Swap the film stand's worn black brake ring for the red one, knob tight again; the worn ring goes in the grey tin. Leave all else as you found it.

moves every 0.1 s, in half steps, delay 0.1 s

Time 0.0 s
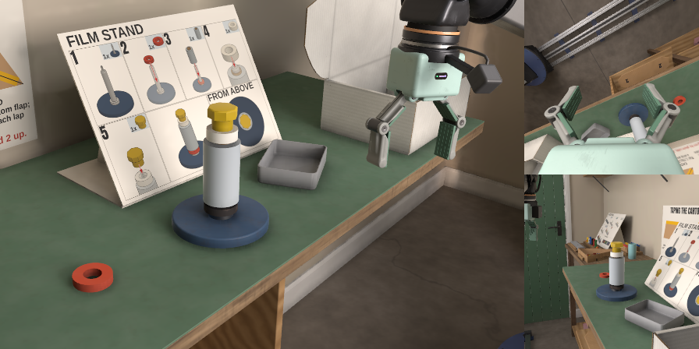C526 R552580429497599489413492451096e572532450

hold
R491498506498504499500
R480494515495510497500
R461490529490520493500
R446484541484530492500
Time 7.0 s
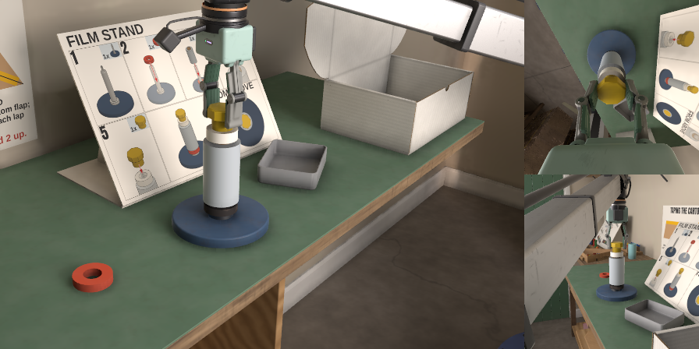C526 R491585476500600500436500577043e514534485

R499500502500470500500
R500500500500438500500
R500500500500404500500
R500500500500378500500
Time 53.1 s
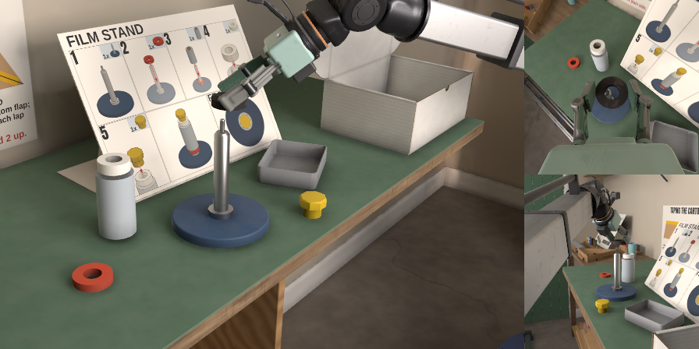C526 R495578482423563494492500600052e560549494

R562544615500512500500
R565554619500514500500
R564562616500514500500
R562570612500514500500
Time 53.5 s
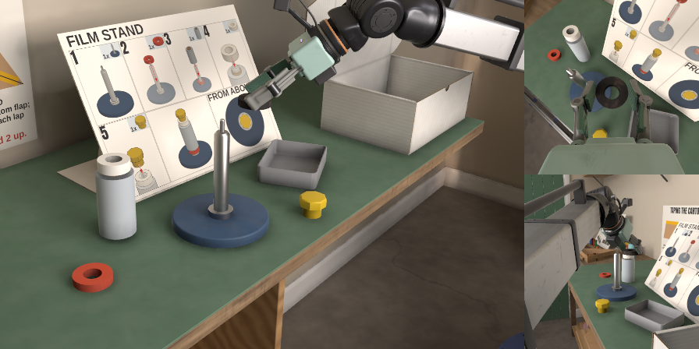C526 R505585500422563499498500600052e570554508

R558574610500512500500
R556582606501512498500
R554588599501510498500
R550590587
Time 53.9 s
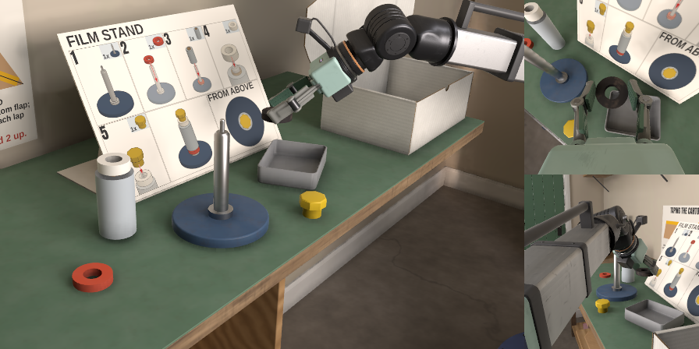C526 R516599520422563505506500600052e583568525

R537580564500504500500
R524564540
R509540518
hold
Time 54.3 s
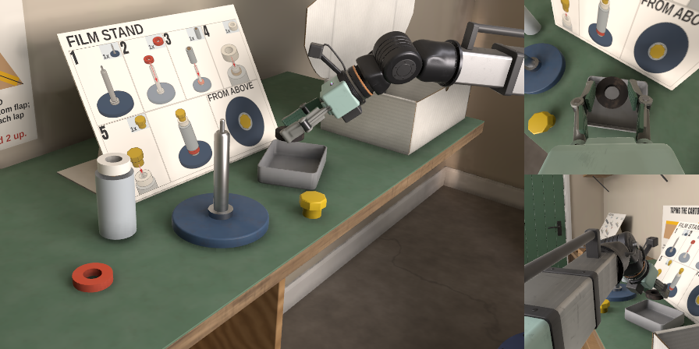C526 R521611528422563506508500600052e589578531

hold
hold
R502500501
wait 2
R502514501
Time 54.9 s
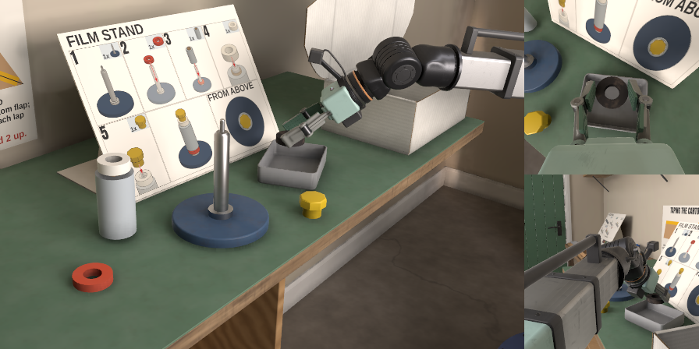C526 R521612529423563506508500600052e589579532

R502530501
R502548501
R502558501
R500558500
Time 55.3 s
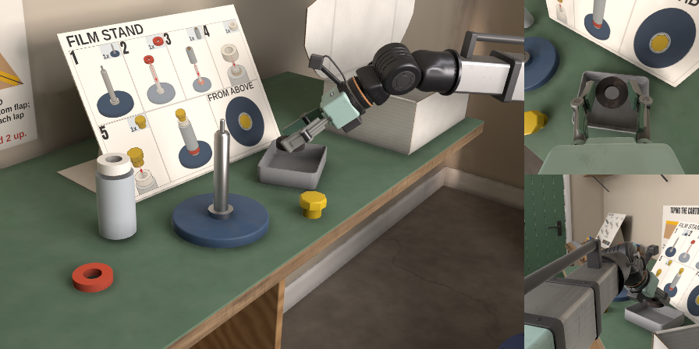C526 R521616529423563506508500600052e589582532

R500550500
R500540500
R500530500
R500520500
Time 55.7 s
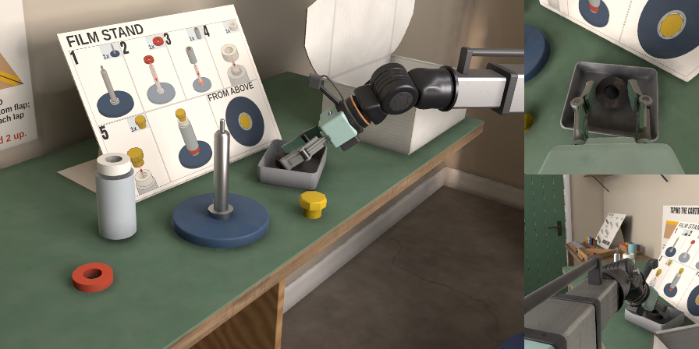C526 R521625529422563506508500600052e589590532

R500510500500500500513
hold
hold
hold
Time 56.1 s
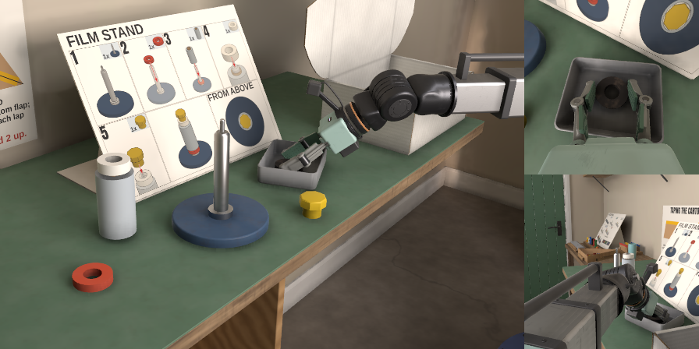C526 R521627529422563506508500600056e589591532

hold
hold
R500478500
R500454500
R498416496
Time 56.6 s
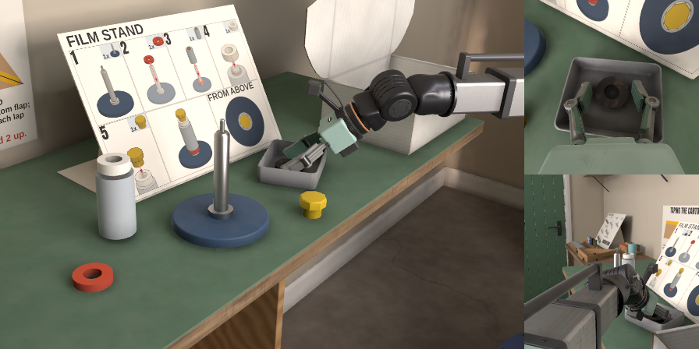C526 R521626529423563506508500600065e589591532

R495390487500498500500
R484374470500496500500
R475372452500494500500
R463380429500492500500
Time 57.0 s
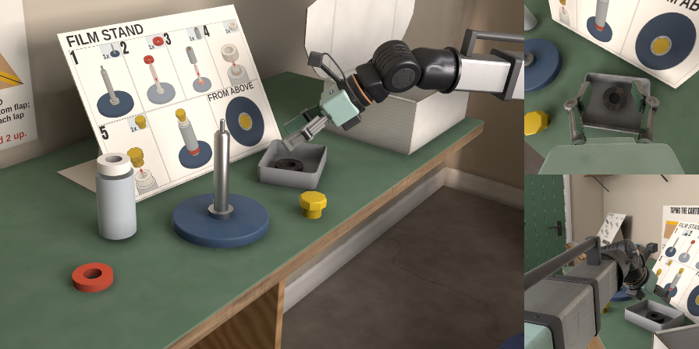C526 R520611527423563505507500600065e588578531

R455390414500492500500
R446406401500490500500
R440420392500490500514
R436434384500490500500
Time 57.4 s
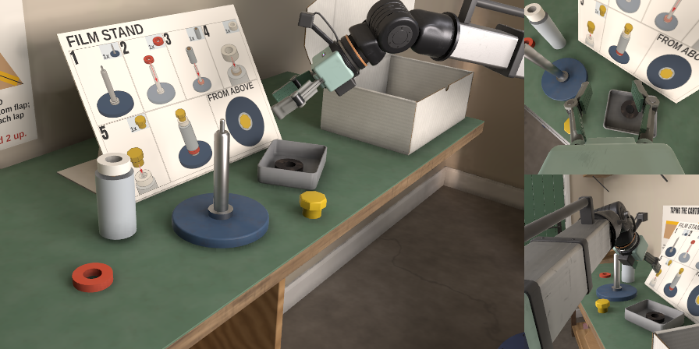C526 R513592515423563502502500600065e580561521

R433446377500490500500
R430460375499490502500
R429472372499490502500
R427486373499490502500
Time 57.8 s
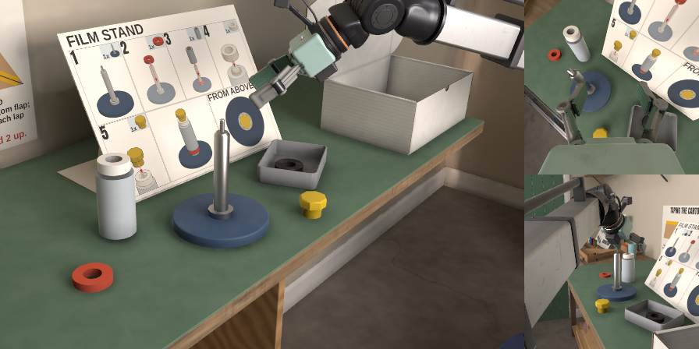C526 R502582495423563498497500600079e569552506

R425496372500490500500
R424508373500490500500
R423518375500490500500
R422530380500490500500
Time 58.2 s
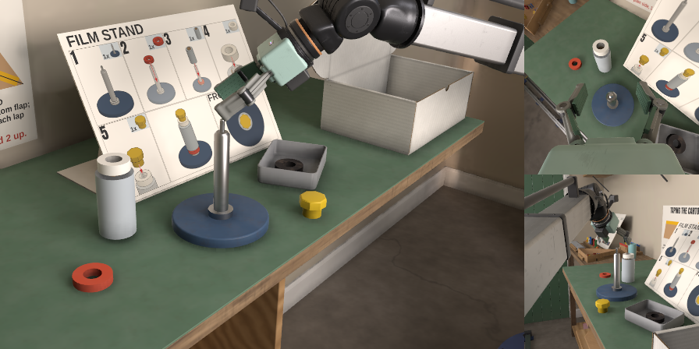C526 R490581474423563493492500600079e556551489

R421542381500490500500
R422554387500492500500
R422564391499492502500
R423576400499492502500
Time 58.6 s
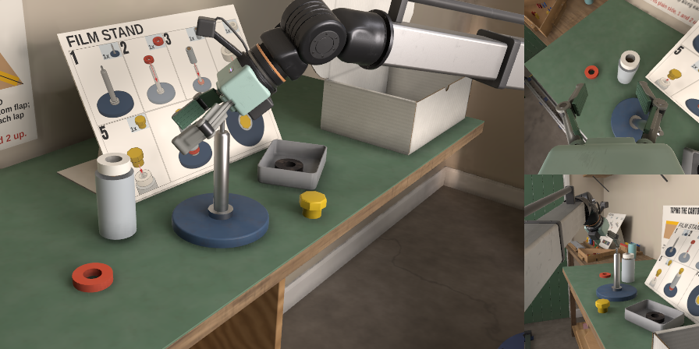C526 R477587455423563490486500599079e542555472

R424588412500492500500
R428598427
R434602441
R448592460
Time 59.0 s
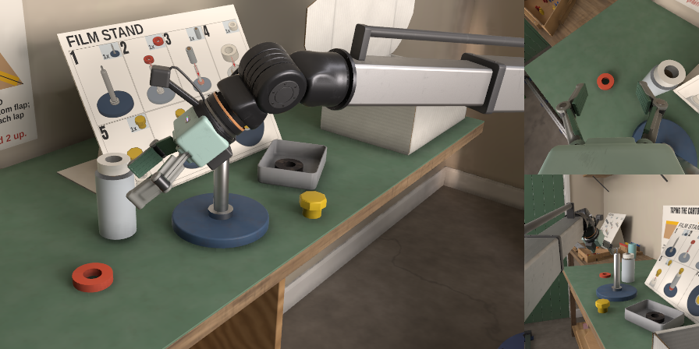C526 R464600440424563487483500598079e529567460

R464572475
R481544489
hold
hold
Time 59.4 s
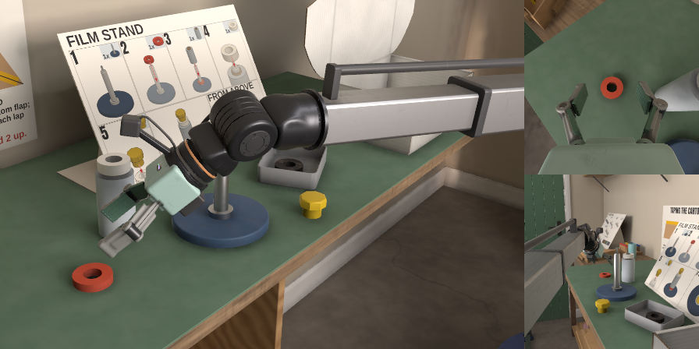C526 R456614435424563486482500598079e521579455

hold
hold
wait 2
R493516500
R485534497
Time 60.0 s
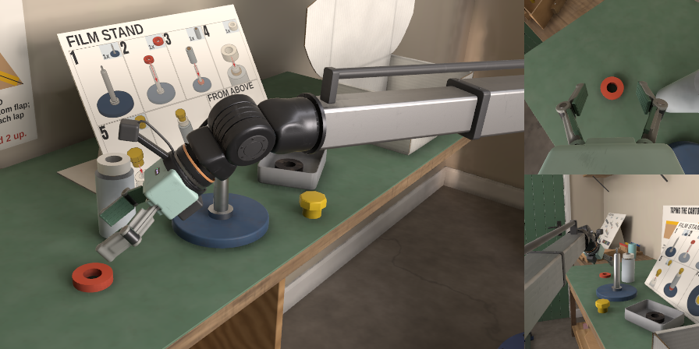C526 R456614435424563486482500598079e521580455

R476554496
R473564494
R475560495
R481550497
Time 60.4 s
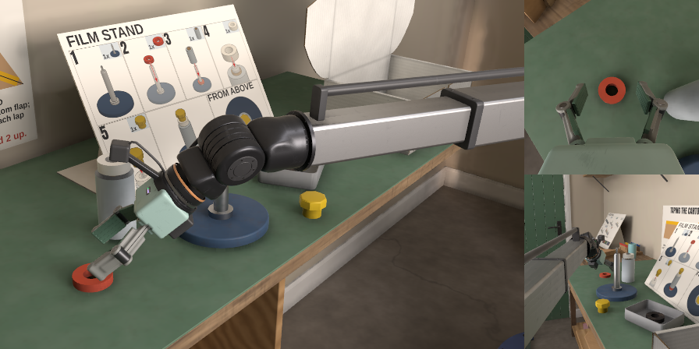C526 R453622434424563486482500598079e518586454

R487532498
hold
hold
hold
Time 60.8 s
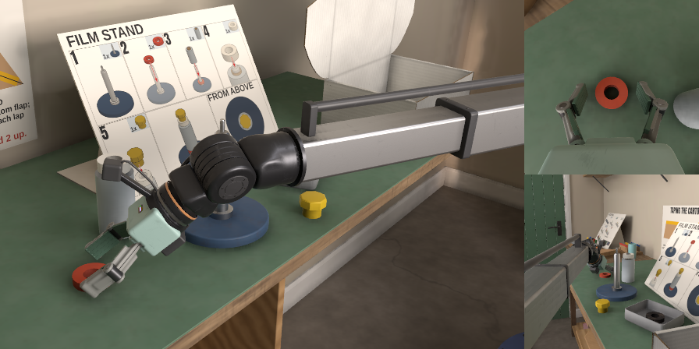C526 R450628434424563486482500598079e516592454

R500500500500500500463
hold
hold
hold
hold
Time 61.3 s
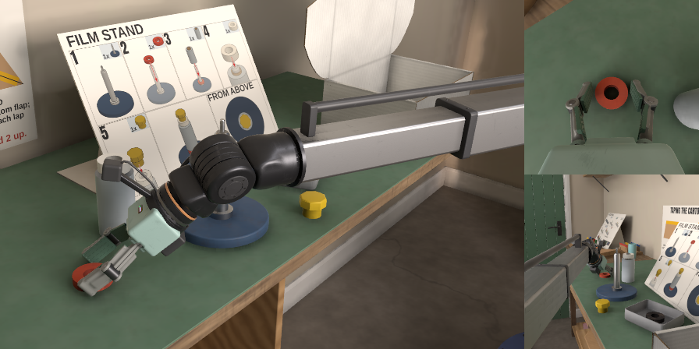C526 R450628434424563486482500598053e516592454

hold
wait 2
R500482500
R503460502
R511430512
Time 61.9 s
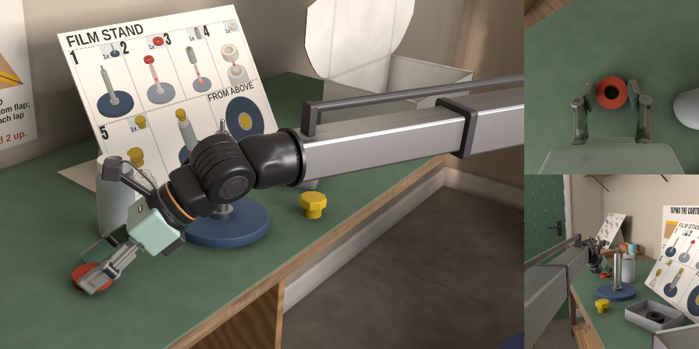C526 R450627434424563486482500598052e516590454

R524410526500502500500
R540398544
R554394559500504500500
R564396570499504502500
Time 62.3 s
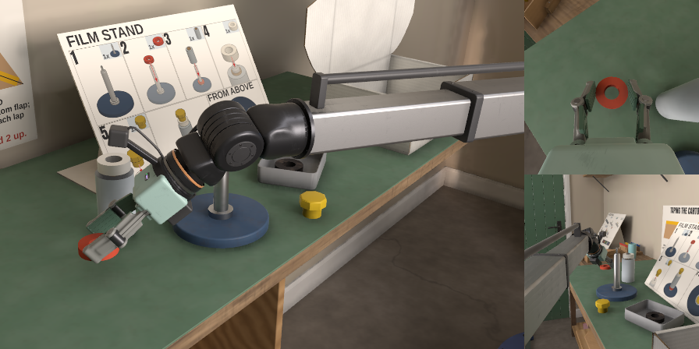C526 R454615437424563487483500598052e519580456

R569400576499504502500
R574406579500504500500
R576408580500506500500
R579414583
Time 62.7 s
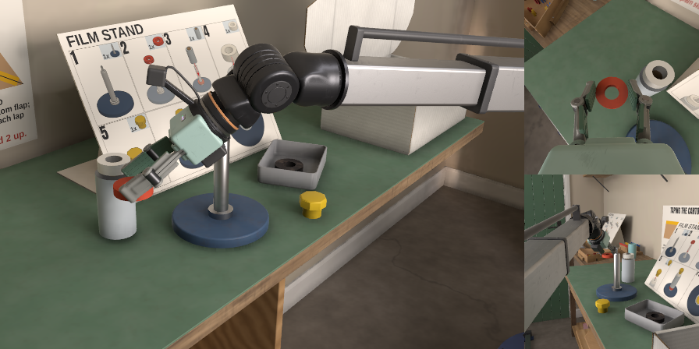C526 R465598449423563488485500599052e530565467

R580416585500506500500
R582424589
R581432591500504500500
R576450583
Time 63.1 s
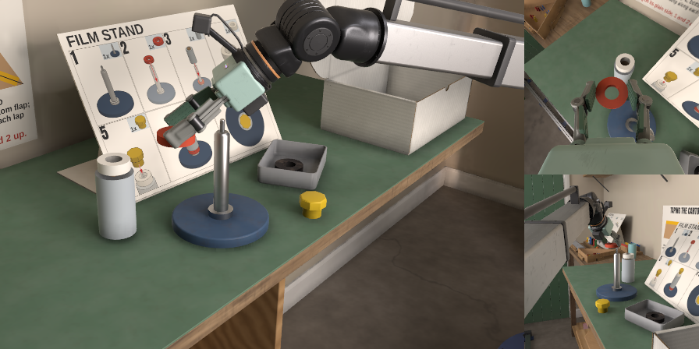C526 R478584462423563490488500599052e544553479

R565472571
R548496550
R529514532
R513518516
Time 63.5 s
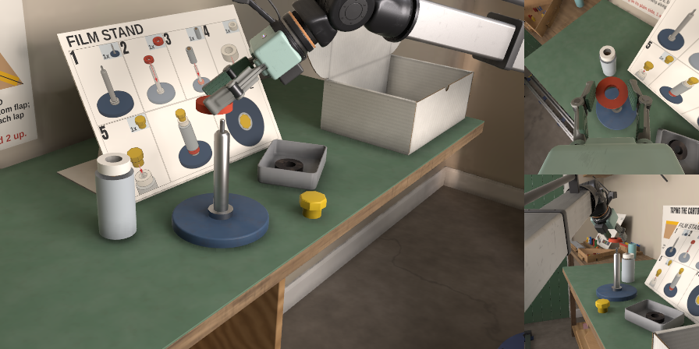C526 R490577475423563491488500599052e555548490

hold
hold
hold
hold
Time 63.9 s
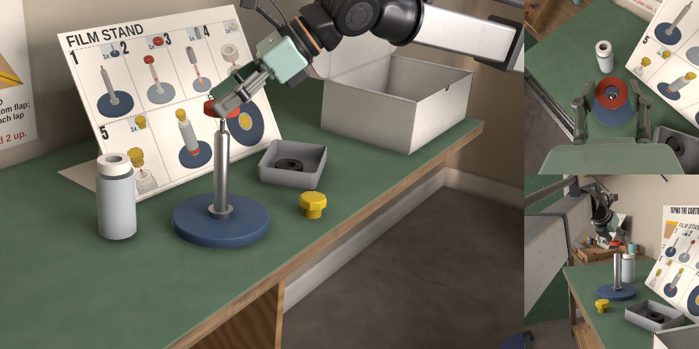C526 R491580477423563491489500599052e557550492

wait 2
R500516500
R501534498
R501546498
R501548498
R502552501
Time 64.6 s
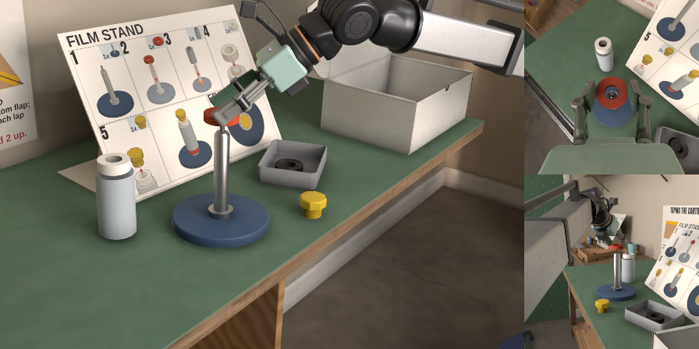C526 R491585476423563491489500599052e558555492

R502562501
R500580500
R500598500
R500612500
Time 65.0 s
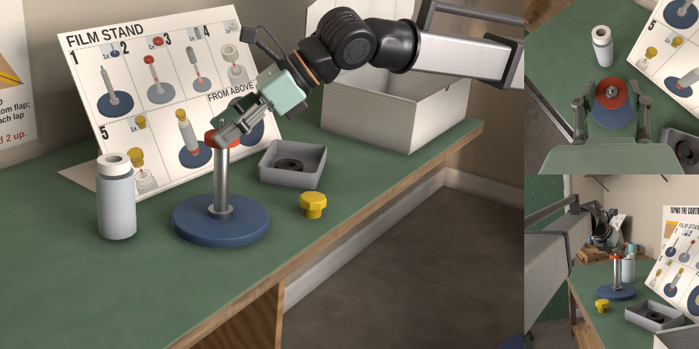C526 R491596476423563491489500599052e558566492

R500614500
R500602500
R500582500
R500560500
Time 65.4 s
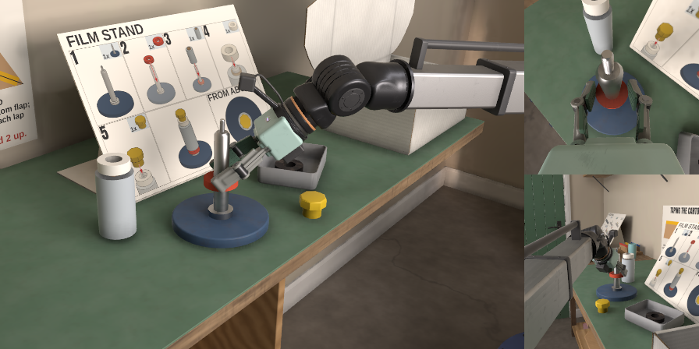C526 R491612476423563491489500599052e558578492

R500542500
R500526500
hold
hold
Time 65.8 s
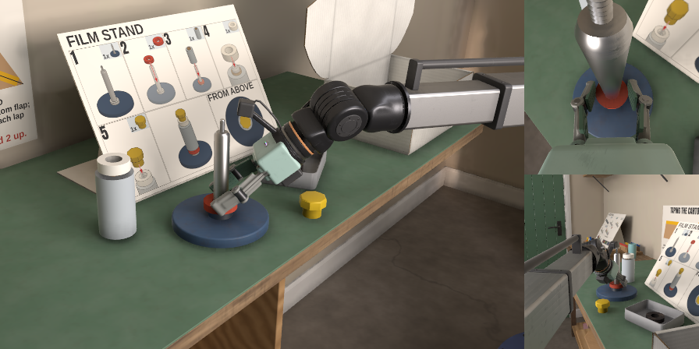C526 R491620476423563491489500599052e558585492

hold
hold
R500500500500500500528
hold
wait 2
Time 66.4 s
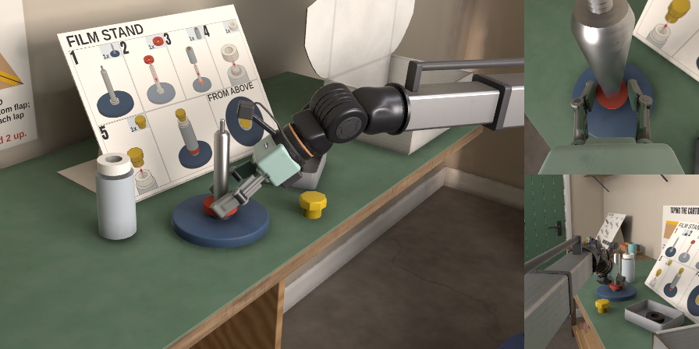C526 R491621476423563491489500599065e558586492

hold
hold
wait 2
R507484500
R512464501501502498500
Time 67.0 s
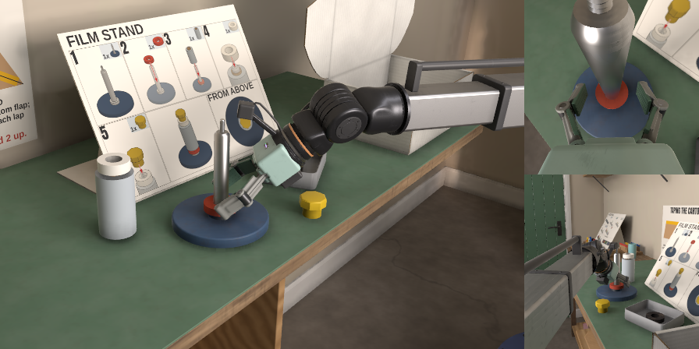C526 R491621476423563491489500599080e558585492

R510432500
R499408494501504496510
R476394489500504493500
R454388483500504493500
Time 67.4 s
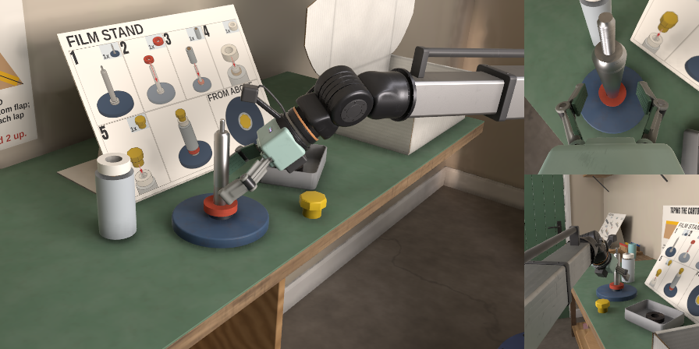C526 R493612476423564492490500599080e559578491

R428396478500504493500
R410410473501506491500
R393436469501506491500
R383462466500506493500
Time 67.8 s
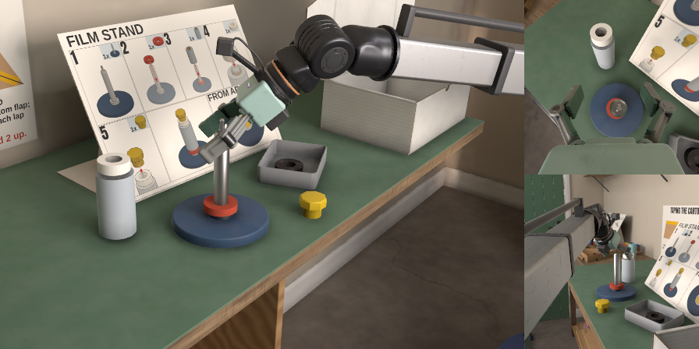C526 R481593473427568494493500600090e542558485

R382496468502504494500
R389522471501504496500
R414536478
R440536486
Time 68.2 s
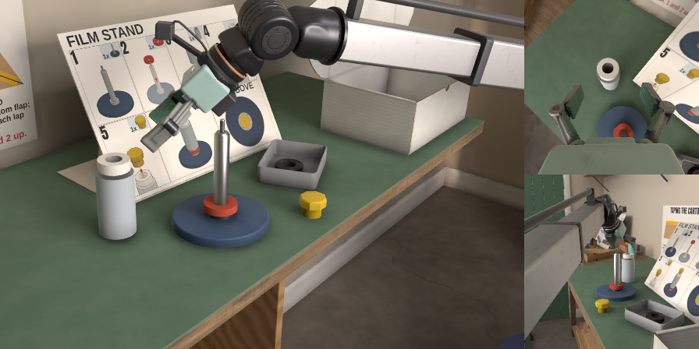C526 R464591468429570497495500600090e527556480

R468524493
hold
hold
R500502500
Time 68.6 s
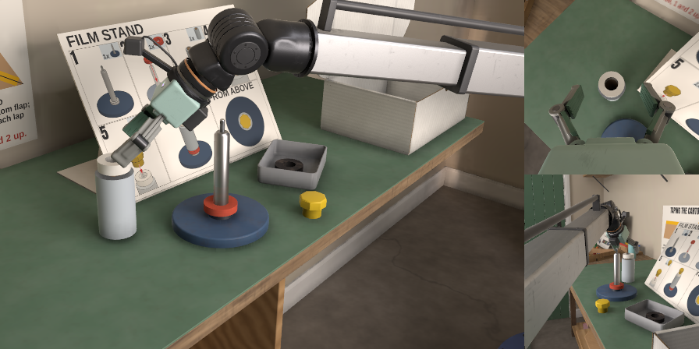C526 R456596466429570497496500600090e519560478

hold
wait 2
R493518500
R483538500
R472564498
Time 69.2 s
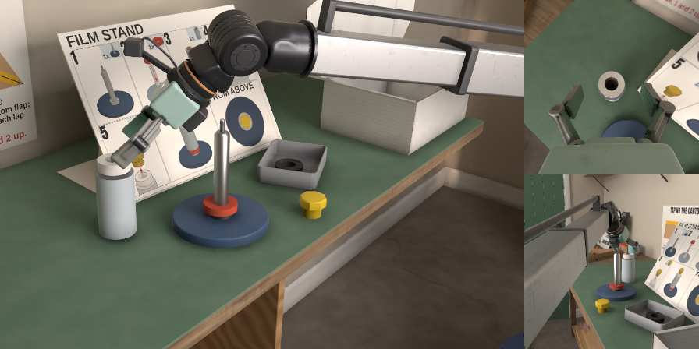C526 R456597466429570497496500600090e518562478

R465574498
R468570498
R474558499
R484534499
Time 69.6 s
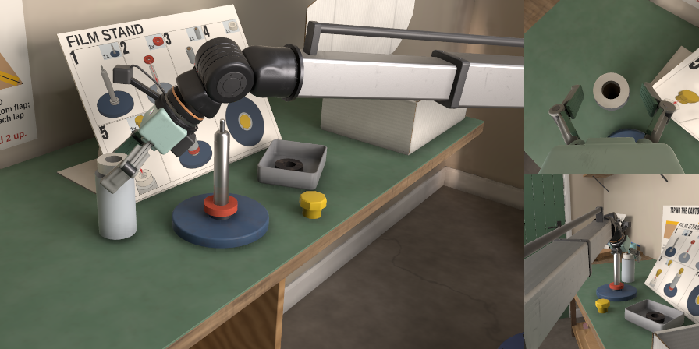C526 R451609466429570497496500600090e513572478

R493518500
hold
hold
R500500500500500500460
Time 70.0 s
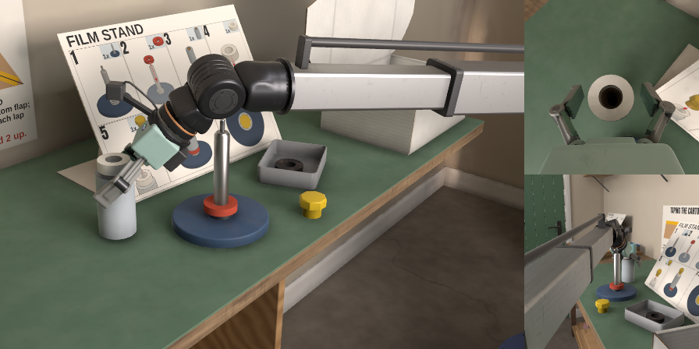C526 R449612466429570497496500600090e512574478

R500500500500500500460
R500500500500500500460
R500500500500500500461
hold
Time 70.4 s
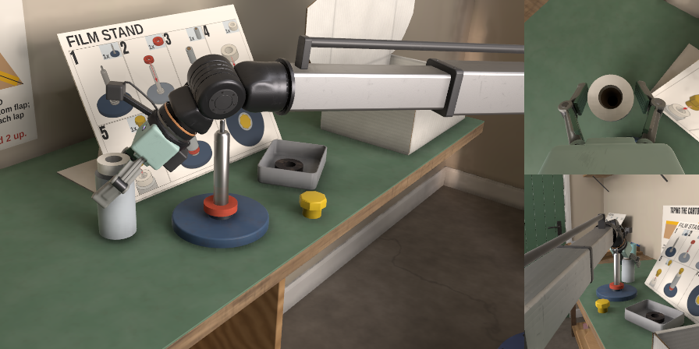C526 R449612466429570497496500600064e512574478

hold
hold
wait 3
R500482500
R500460500
